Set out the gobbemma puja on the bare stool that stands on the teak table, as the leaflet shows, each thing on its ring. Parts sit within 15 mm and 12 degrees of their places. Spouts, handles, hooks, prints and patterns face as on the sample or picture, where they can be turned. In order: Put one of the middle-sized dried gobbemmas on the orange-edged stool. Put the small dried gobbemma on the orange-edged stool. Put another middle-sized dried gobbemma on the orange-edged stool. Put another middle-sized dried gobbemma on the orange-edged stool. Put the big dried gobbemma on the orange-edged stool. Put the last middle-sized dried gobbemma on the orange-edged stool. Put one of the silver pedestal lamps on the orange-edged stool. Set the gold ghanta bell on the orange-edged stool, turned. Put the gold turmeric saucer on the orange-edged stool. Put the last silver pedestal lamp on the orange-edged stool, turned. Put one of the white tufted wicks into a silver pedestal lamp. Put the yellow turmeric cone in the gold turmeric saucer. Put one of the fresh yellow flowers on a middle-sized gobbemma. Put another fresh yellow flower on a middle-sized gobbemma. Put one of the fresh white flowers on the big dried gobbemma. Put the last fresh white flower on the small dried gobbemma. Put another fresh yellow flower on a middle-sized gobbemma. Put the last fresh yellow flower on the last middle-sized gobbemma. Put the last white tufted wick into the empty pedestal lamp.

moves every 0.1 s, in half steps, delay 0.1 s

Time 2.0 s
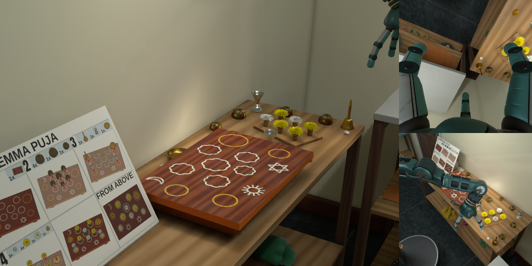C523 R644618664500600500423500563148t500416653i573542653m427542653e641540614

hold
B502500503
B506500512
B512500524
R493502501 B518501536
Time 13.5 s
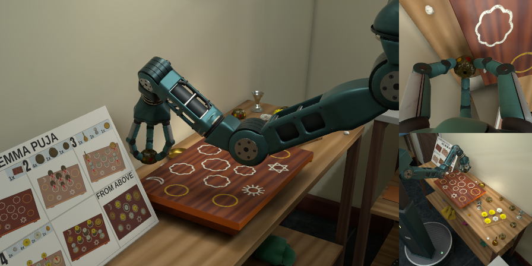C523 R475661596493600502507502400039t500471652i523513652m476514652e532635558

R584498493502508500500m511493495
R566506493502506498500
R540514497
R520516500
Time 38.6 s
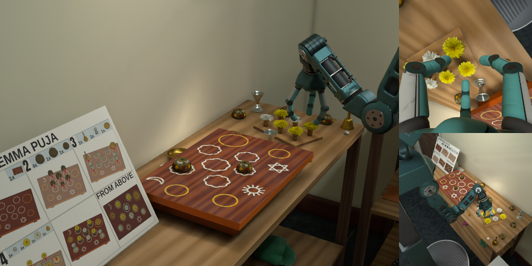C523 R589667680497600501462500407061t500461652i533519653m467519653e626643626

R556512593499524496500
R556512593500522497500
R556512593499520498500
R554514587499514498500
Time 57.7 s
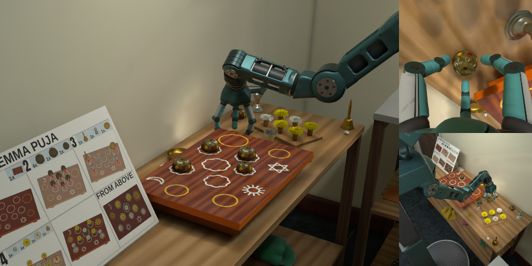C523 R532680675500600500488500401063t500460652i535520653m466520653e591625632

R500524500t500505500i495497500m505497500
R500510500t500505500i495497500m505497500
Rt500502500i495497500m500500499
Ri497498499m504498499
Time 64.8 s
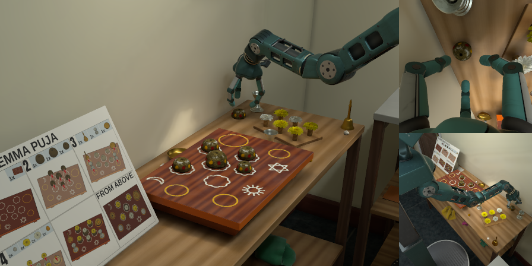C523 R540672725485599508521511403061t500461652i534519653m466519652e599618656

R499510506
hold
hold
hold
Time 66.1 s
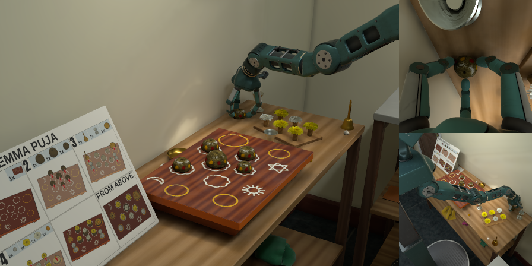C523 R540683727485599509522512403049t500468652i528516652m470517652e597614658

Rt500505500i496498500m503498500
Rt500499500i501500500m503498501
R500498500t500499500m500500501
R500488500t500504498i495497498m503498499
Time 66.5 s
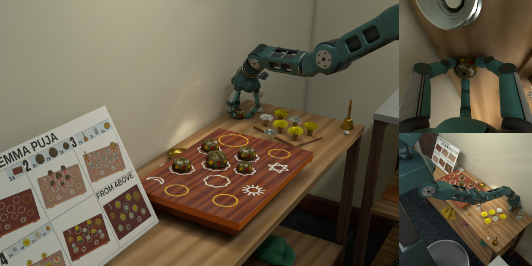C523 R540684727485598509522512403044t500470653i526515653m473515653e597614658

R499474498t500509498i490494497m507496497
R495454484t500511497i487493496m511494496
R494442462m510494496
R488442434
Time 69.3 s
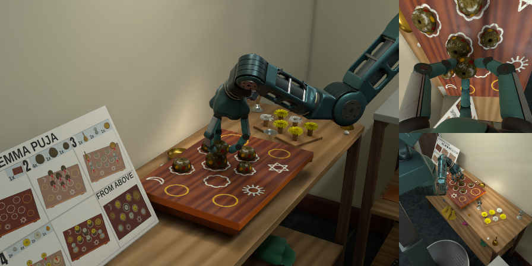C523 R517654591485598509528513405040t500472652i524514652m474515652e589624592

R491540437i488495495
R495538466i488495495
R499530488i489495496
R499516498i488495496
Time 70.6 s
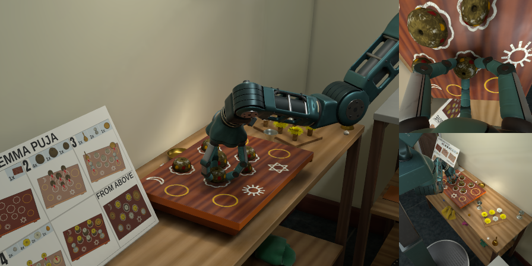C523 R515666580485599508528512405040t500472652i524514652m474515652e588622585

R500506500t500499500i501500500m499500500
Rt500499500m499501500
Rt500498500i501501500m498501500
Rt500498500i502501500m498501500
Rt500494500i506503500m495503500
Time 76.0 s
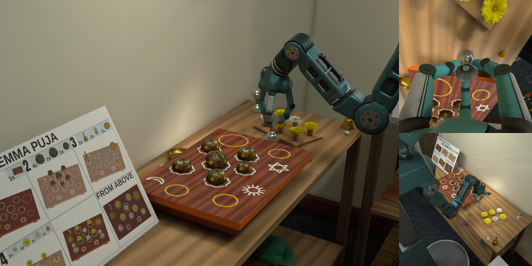C523 R558658654499600500567501426029t500479652i519511652m479512652e617642620

R502466412499474498500
R502480404499474498500
R502490404499476498500
R501498414500482500500
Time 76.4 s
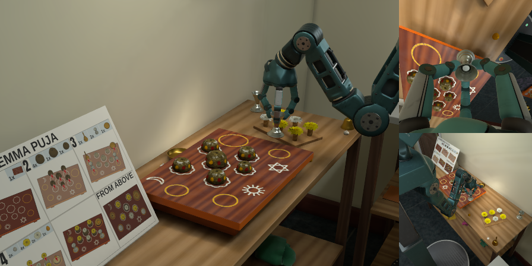C523 R558651637500600500579500439029t500479652i519511652m479512652e616642616

R503506430500488500500
R502514456497494500500
R500516480
R500512493
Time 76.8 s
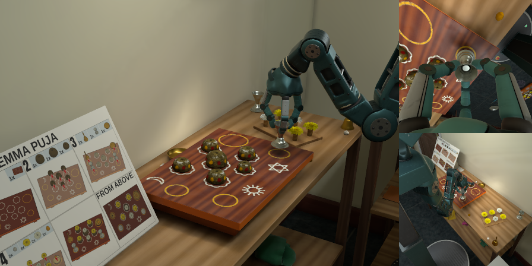C523 R559653621500600500585500447029t500479652i519511652m479512652e619643611

hold
R500500500500498500500
hold
hold
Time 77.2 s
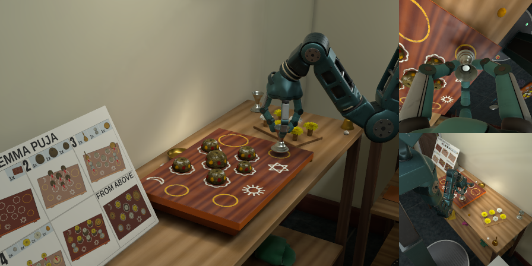C523 R559654621500600500585500447029t500479652i519511652m479512652e620643610

R500508503
R499516506
R501518504
R501514502t500506498i492495497m507496497
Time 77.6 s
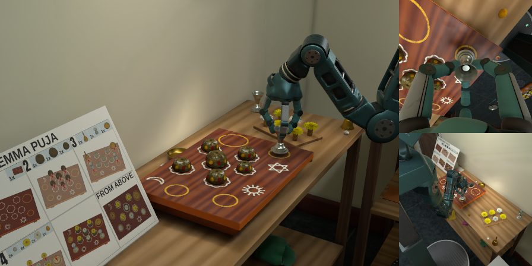C523 R559656621500600500585500448029t500479652i519511652m479512652e621644611

R500508500t500502499i497498499m503499499
R500504500t500499500i501500500m499500500
Rt500499500i501501500
Rt500498500i502501500m498501500
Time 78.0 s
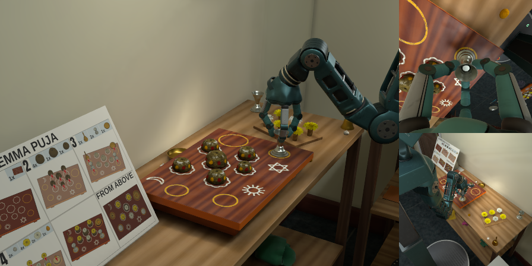C523 R559658621500600500585500448030t500478652i520512652m478513652e623644611

Rt500498500i502501500m498501500
Rt500493500i505503500m495503500
Rt500489500i508505500m492505500
Rm494503500
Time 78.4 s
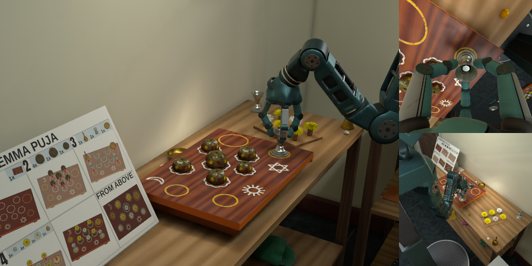C523 R559658621500600500585500448040t500473652i524514652m474515652e623644611

hold
hold
hold
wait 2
R500488500
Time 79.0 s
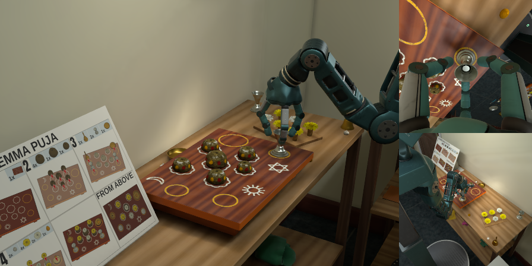C523 R559658621500600500585500448052t500466652i530517652m470517652e623644611

R501474502
R506464508
R514462519500502500500t500502500i498499500m501499500
R530472540500508500500t500508500i493496500m506496500
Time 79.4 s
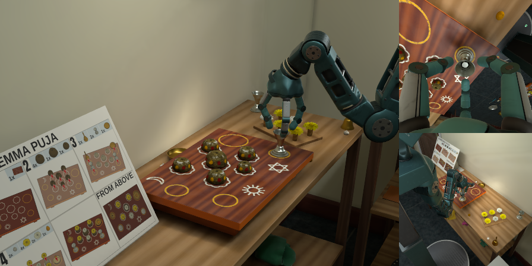C523 R560652623500600500585500447052t500466652i530517652m470517652e620643611

R547486560500514500500t500511500i490494500m509495500
R558496572500522500500t500511500i490494500m509495500
R560500575502530499500t500504500i495497500m508495500
R558502572502534499500t500503500i496498500m504498500
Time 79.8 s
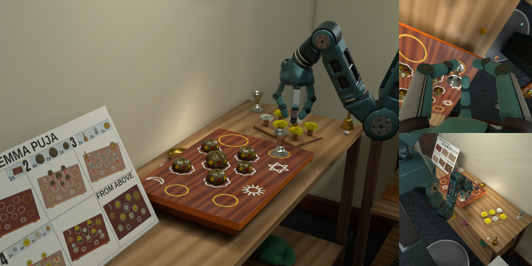C523 R572649638499600500575500434029t500478652i519511653m479512652e623644616

R554502570502536499500t500500501i499499499m499500500
R554502570502536499500t500504499i495497498m503498499
R557502570500536500500t500501500i499500500m501499500
R557500570500536500500t500502499i498499499m503498499
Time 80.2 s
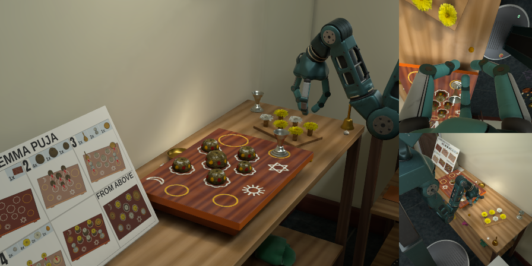C523 R582649652499600500557500418024t500480652i516509651m481511652e627645618

R555500571500536497500t500505498i494497498m506497498
R554502570500534497500t500500501i501501501m500500501
R554502570502534499500t500498501
R555500571502536499500
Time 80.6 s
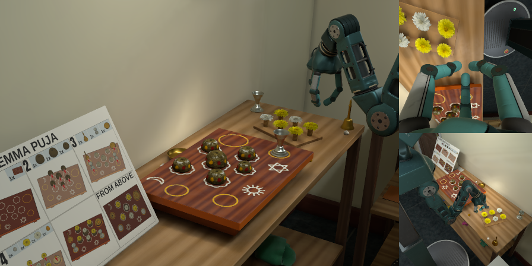C523 R595650667500600499533499406019t500482652i515508651m484509652e629644623

R555500571502536499500
R554500570502536499500
R554502570502536499500
R554500570502534499500
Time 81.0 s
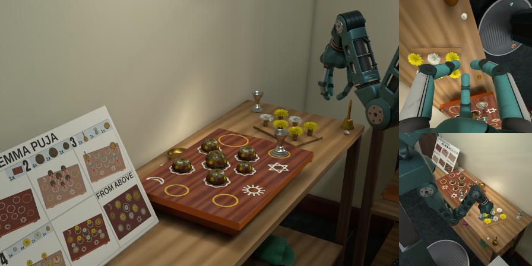C523 R607650683500600499506499400024t500479652i517510653m483510653e630643629

R557500570502534499500
R556502573502534499500
R557508574502532499500
R554520567502522499500
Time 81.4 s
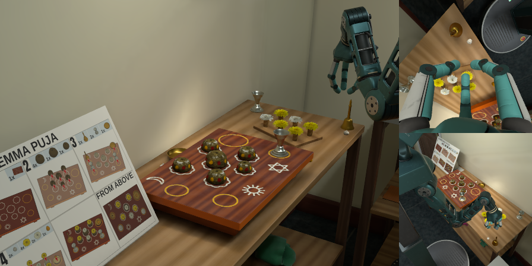C523 R621651701500600499477499403024t500479652i517510653m483510653e633640641

R545530554502512499500
R527532533502506499500
R510526513
R501514502
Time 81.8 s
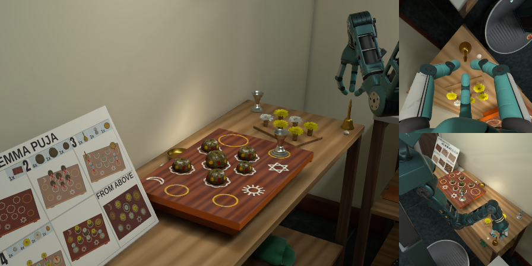C523 R628657709500600499471499404024t500479652i517510653m483510653e635640643

hold
hold
R500510500
R502522499t500503500i497498500m503498500
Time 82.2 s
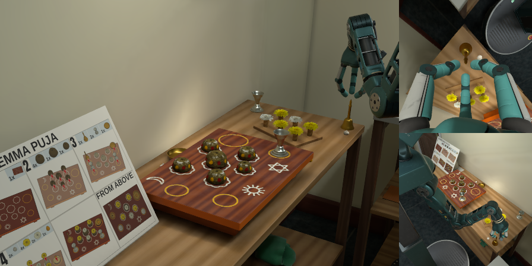C523 R628658709500600500471500404024t500479652i517510653m483510653e636640641

R503538498t500505500i495497500m505497500
R502546499t500505500
R500538500t500505500i495497500m505497500
R500524500t500505500i495497500m505497500
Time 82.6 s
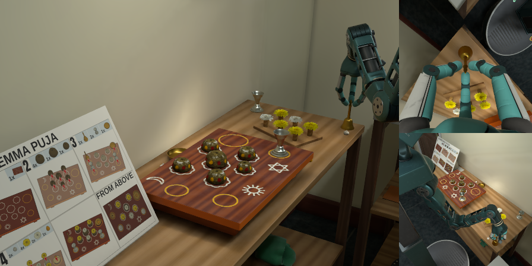C523 R628666709500600500471500404014t500484652i513507653m487508653e637642637

R500512500t500505500i495497500m505497500
Rt500505500i499500499m501500499
Rt500502498i496498497m504497497
Rt500505497i492495495m509495495
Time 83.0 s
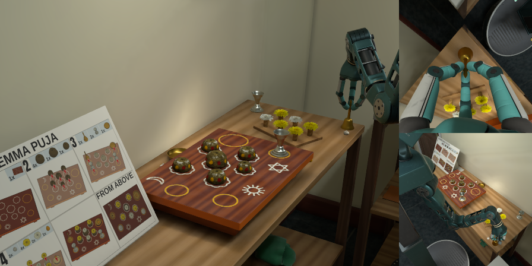C523 R628668709500600500471500404007t500489653i510506653m489506653e637642636

R500498500t500508495i488493493m513493493
R500486500m511494494
R496470498i490494494
R480452490
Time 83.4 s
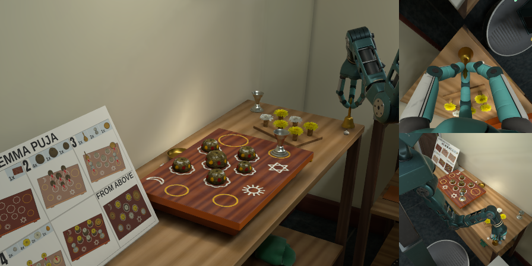C523 R628666709500600500471500404004t500489652i509505652m491505652e637642636

R462440479500498500500
R437444465500492500500
R418458453500488500500
R409470451498484501500
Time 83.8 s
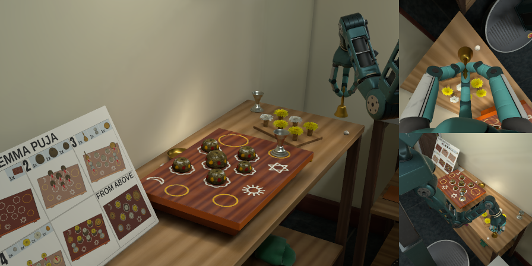C523 R615654702500600501476501403004t500489652i509505652m491505652e631640639

R406480450498480501500
R405488448498476501500
R406490447498472501500
R406490447500470500500
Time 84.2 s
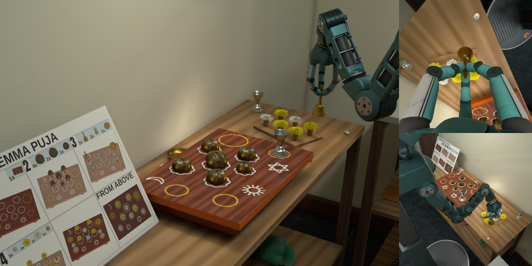C523 R594651690500600500494500400004t500489652i509505652m491505652e622640636

R404490447500470500500
R404490447498470501500
R406490447498470501500
R406490447498472501500
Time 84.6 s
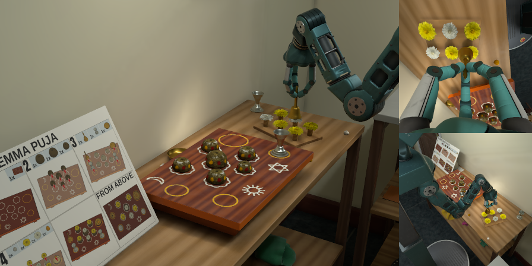C523 R576649680500600500514500401004t500489652i509505652m491505652e616638633

R408490446498472501500
R410490442498470501500
R412490438501470502500
R416490433501470502500
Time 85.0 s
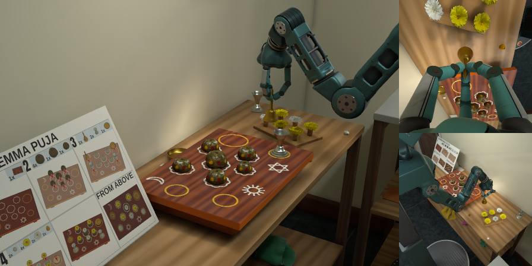C523 R555647667501600500536500407004t500489652i509505652m491505652e605635630

R419490428498472501500
R423488425498472501500
R426488420498470501500
R433490415498470501500
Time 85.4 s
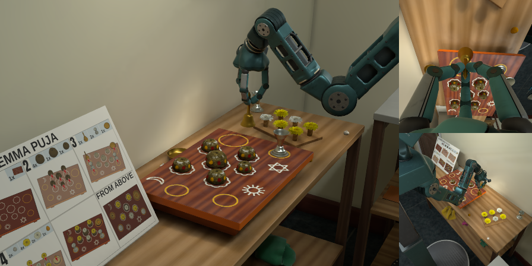C523 R538645651501600500556500417004t500489652i509505652m491505652e596631624

R437490412500470503500
R441488410500470503500
R445488409500472500500
R448488406500472500500i491494495m510494494
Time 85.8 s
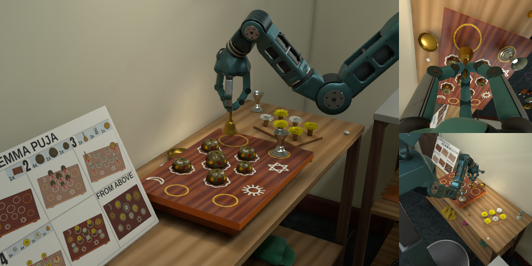C523 R524642631500600500573500432004t500489652i509505652m491505652e589627616

R452490404498470501500
R452490404498470501500
R452490404498472501500
R452490404498472501500
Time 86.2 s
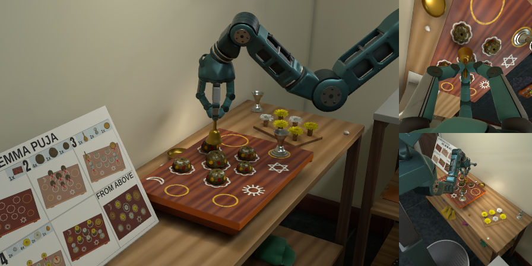C523 R513640610501600500586500450004t500489652i509505652m491505652e583621606

R450490402498470501500
R449490404500472503500
R450492405500476503500
R452500404500480500500
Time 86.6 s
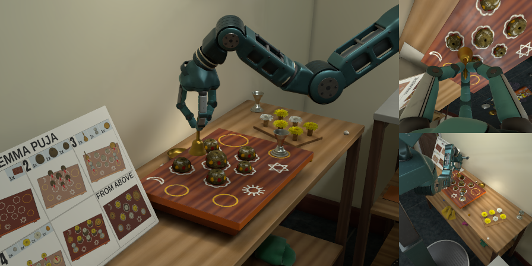C523 R502639589500600500595500469004t500489652i509505652m491505652e576612597

R452510408500486500500
R460528423498492501500
R469542441500496503500
R481542467500498503500
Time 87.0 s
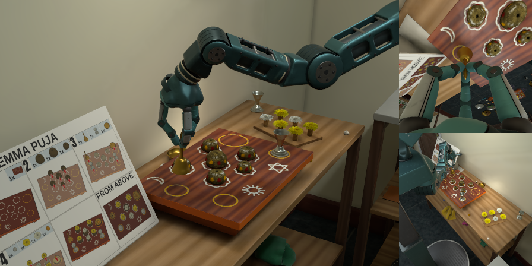C523 R492643570501600500598499479004t500489652i509505652m491505652e571600587

R492532489
R497518500
hold
hold
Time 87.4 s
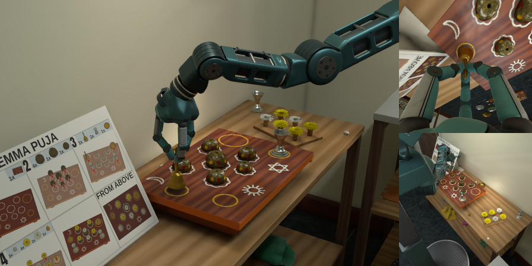C523 R490649567500600500598500479004t500489652i509505652m491505652e570596584

hold
R502508503
R504514502
R504516502
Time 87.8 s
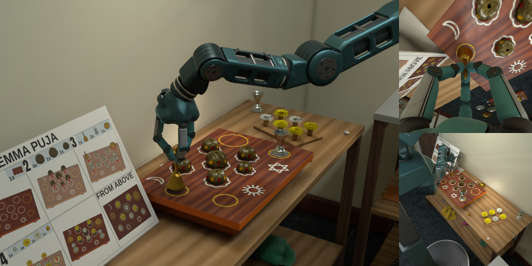C523 R491650567500600500598500479004t500489652i509505652m491505652e570598585

R501514502t500506497i494496497m507495496
R500510500t500502499i498498499m503498499
R500504500t500499500i501500500m499500500
Rt500499500m499501500
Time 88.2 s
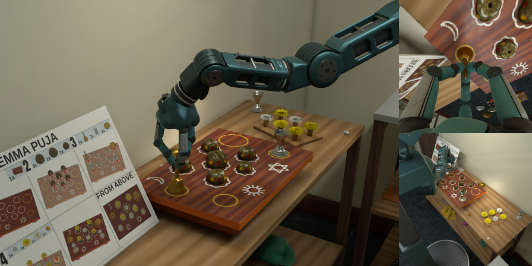C523 R491653567500600500598500479006t500488652i510506652m490506652e570598585

Rt500498500i502501500m498501500
Rt500498500i502501500m498501500
Rt500495500i505503500m495503500
Rt500495500
Rt500497500i504502500
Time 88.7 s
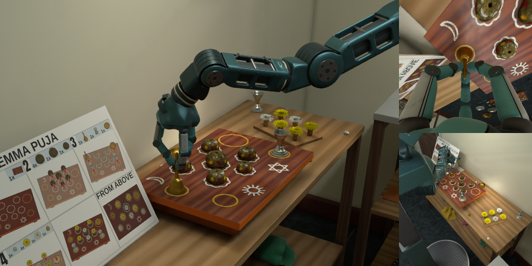C523 R491653567500600500598500479012t500485652i512507652m488507652e571598585

hold
hold
hold
R500486500
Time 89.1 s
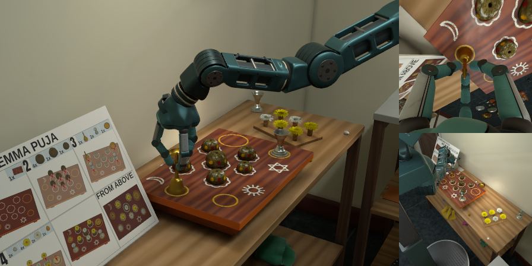C523 R491653567500600500598500479019t500482652i515509652m485509652e571598585

R500472500
R499454506
R500446517
R500454547500506500500
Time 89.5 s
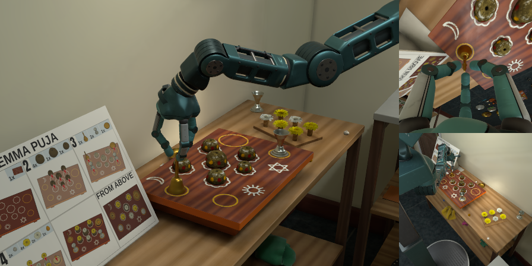C523 R491645568500600500598500479019t500482652i516509652m485509652e570598585

R500470574500514500500
R499486593499524498500
R499498600499532498500
R499504603500536500500
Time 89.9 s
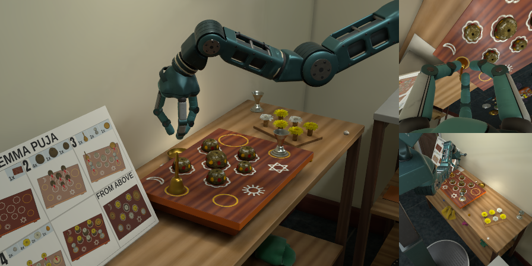C523 R491640585500600500594500466019t500482652i516509652m485509652e569600592

R499504603502538499500
R500504602502538499500
R499504600500536500500
R500506602500536500500
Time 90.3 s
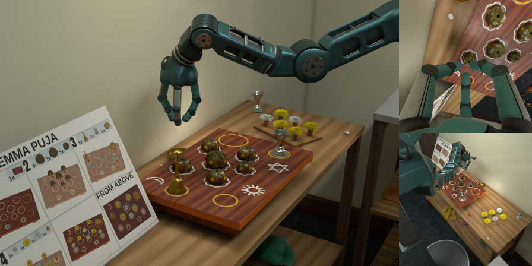C523 R491641607500600500581500441019t500482652i516509652m485509652e568601602

R499504603502536499500
R498504601503536500500
R498504598501534502500
R499508593500528500500
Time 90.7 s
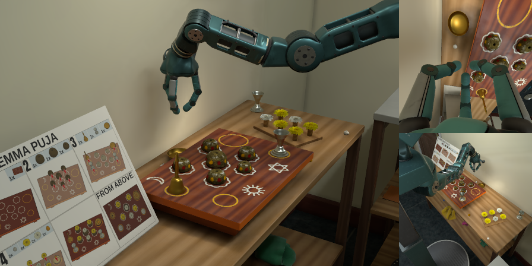C523 R490642630500600500562500421019t500482652i516509652m485509652e566598612

R499512583500518500500
R500518554500508500500
R501522524
R500514507503500500500
